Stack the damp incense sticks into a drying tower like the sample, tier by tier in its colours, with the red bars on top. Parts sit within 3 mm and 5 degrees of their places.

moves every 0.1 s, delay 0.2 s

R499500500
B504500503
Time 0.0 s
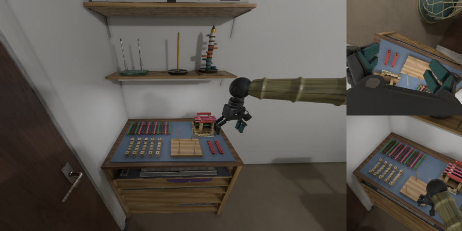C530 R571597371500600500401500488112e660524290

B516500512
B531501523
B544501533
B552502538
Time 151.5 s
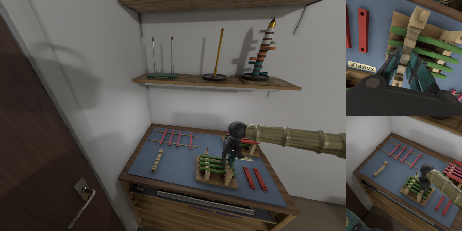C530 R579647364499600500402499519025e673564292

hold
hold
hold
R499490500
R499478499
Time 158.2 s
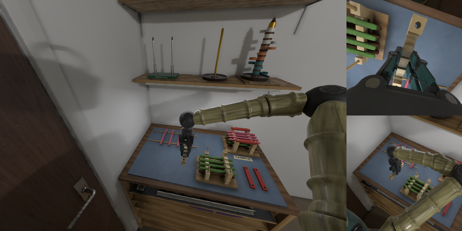C530 R521637373499600500402499521022e630541337

R547483490e540507461
R542487491499500500500e535509464
R535492493e527510471
R522500496
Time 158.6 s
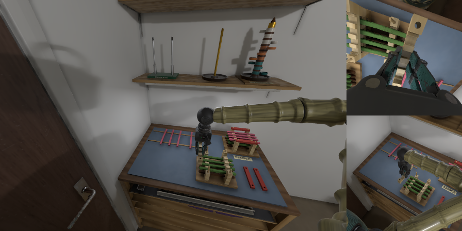C530 R541629369499600501402499520022e649543321

R510507498
R502509500
R500507500
hold
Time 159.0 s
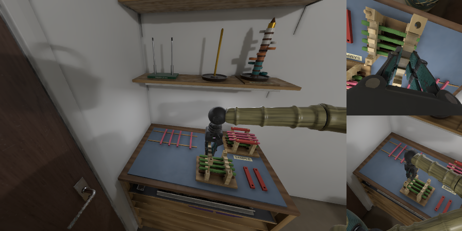C530 R552629367499600500402499520022e657547312

hold
hold
R499500500
hold
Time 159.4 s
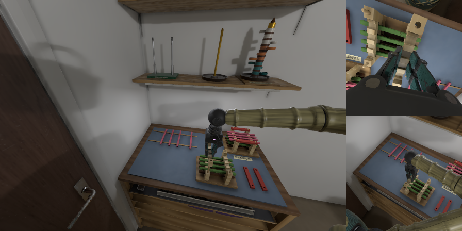C530 R552631367500600500402500520022e657548312

hold
R499502500500499500500
R498506501
R499508501
R499509500
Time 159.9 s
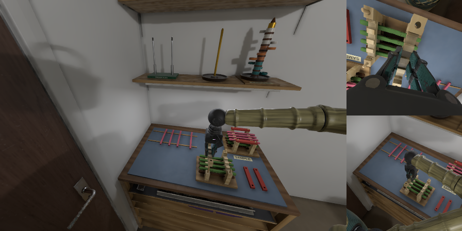C530 R552632367500600500402500520022e657548313

R499511499
R499515499e499507504
R499520500e499509505
R500523500e497509506
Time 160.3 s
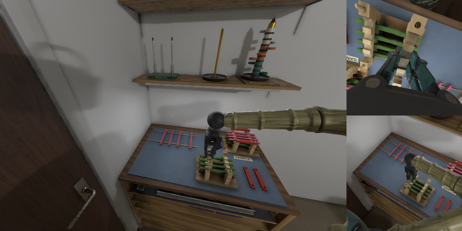C530 R552636367500600500402500519022e657548314

R500520500e498507505
R500514500e499505503
R499508500e499503502
R499505500e500502501
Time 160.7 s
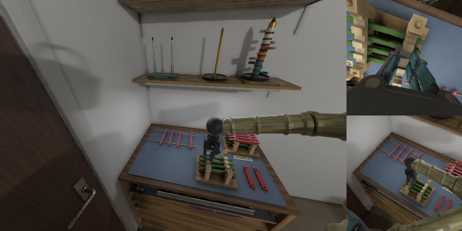C530 R552645367500600500402500519022e656552316

R499503500e500501501
Re501501500
hold
hold
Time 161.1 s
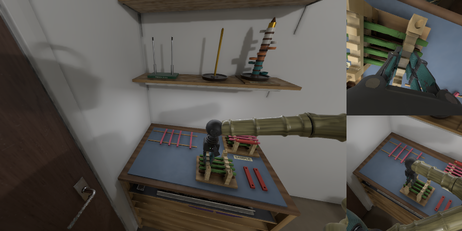C530 R552647367500600500402500519022e656553317

R500500500500500500510
R500500500500500500507
hold
hold
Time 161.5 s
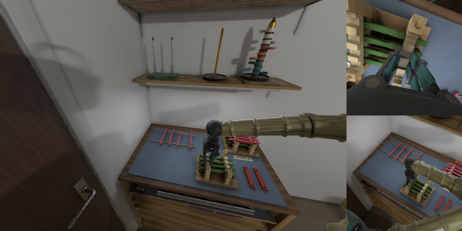C530 R552648367500600500402500519023e656553317

hold
R499499499
hold
hold
hold
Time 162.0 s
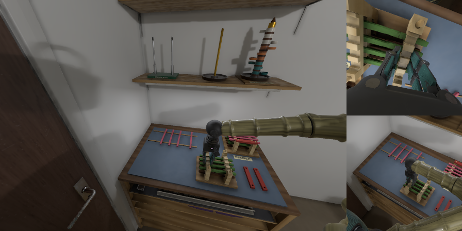C530 R552648367499600500402499519029e656553317

R500490500
R500479500
R499465500
R495458502500500499494e500486495
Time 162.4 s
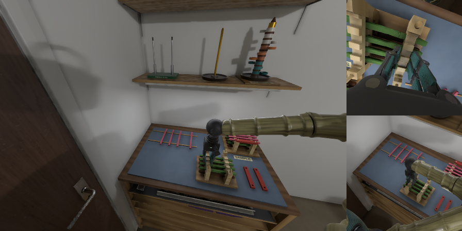C530 R552645367499600500402499519029e656552316

R483469514
R471487528
R464499536499500500500
R463503537e462493537
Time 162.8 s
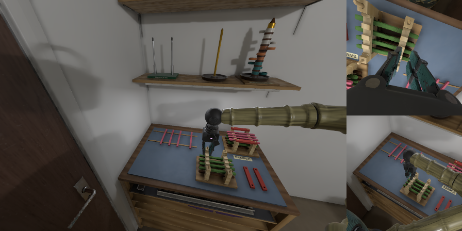C530 R547631372500600501402500519023e654546317

R464504535e462497535
R464507535e462499533
R464508536e461500531
R463508536e460502530
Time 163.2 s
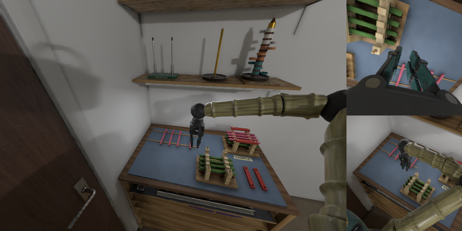C530 R532632387500600499402500519023e637542332

R464509535e460503528
R465510536e459506527
R465511536e460509525
R464511535e459510524
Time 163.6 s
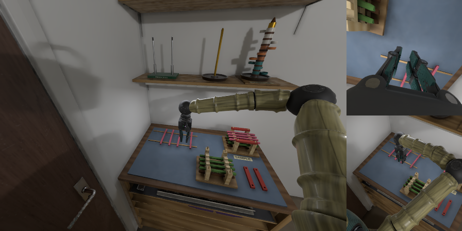C530 R516636402500600499402500519023e620542345

R464511535e459511522
R465512535e458514521
R466513535e457515519
R465514535e456517518
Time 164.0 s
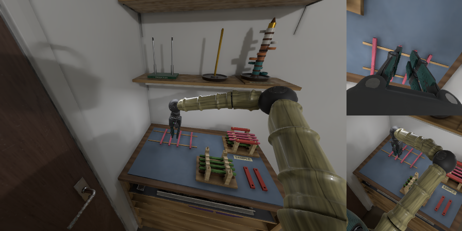C530 R501641417500600499402500519023e602547355

R465516535e454519517
R466517534e455519514
R472518529e461519511
R478518522e469518508
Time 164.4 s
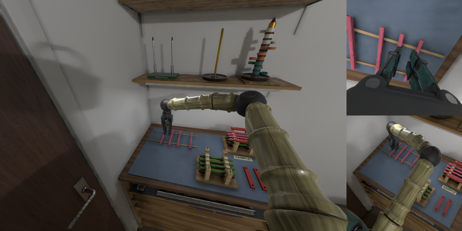C530 R486647431500600499402500519023e582554363

R487518513e481515505
R496516505e492510503
R500511502e499507501
R501507500
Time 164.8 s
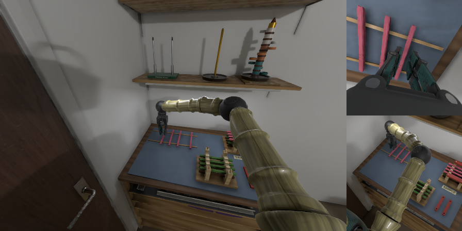C530 R477654439500600499402500519023e568561366

R500504500
R500501500
hold
hold
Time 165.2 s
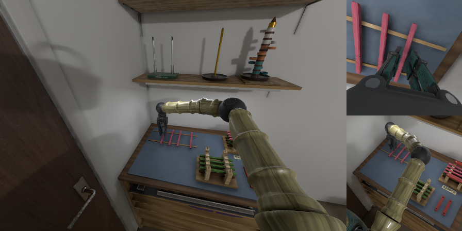C530 R477657439500600500402500519023e568563367

hold
R500500500
hold
R501500500
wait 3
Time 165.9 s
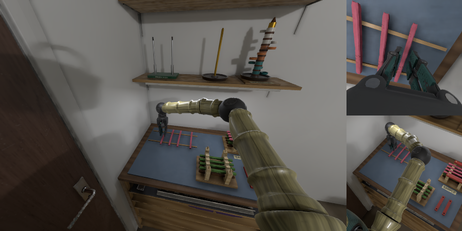C530 R478657439500600500402500519023e568563367

R499504505
R499509511500501500500
R500514513
R502517511
R501516506
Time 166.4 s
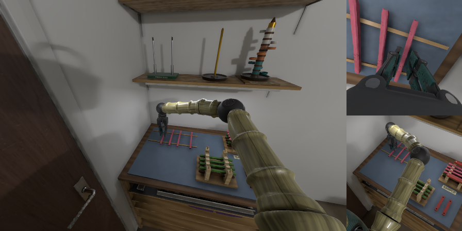C530 R477659442500600500402500520023e566565367

R500512502e499510501
R500507501
R501505500
R500503499
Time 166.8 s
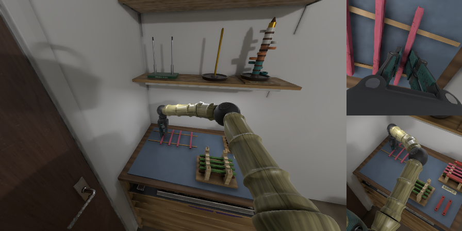C530 R478665445499600500402500520023e564570368

hold
hold
R500499500500500500489
hold
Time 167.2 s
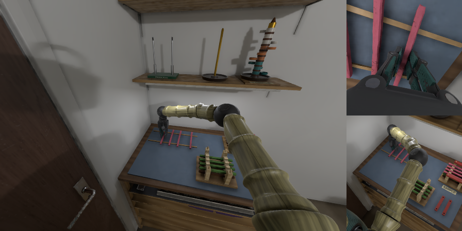C530 R478667445500600500402500520023e564571368

R500500500
hold
hold
hold
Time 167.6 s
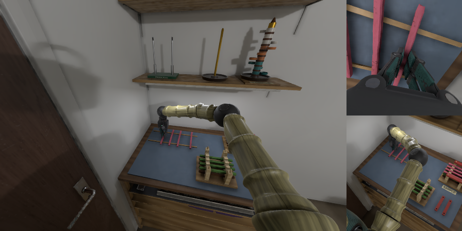C530 R478667445499600500402500520013e564571368

R501490499
R503479497
R511467490500498500500e519478496
R520461483500495499500e531474493
R528462478500489500500e541473490
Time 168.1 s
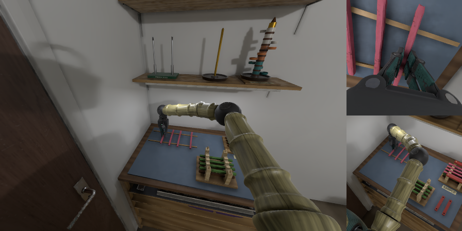C530 R479663444499600500402500520013e565568367

R533466474500484500500e547475487
R536471471499481500500e548479485
R536474470499480500500e548482483
R537477469499480500500e548487482
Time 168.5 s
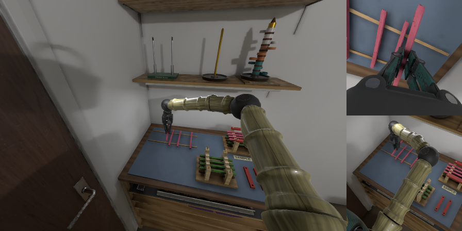C530 R490648436500600501400500505013e582557363

R539479468499480500500e548489480
R540482468499480499500e546490478
R540483468499480499500e546492476
R540485467499480500500e546495474
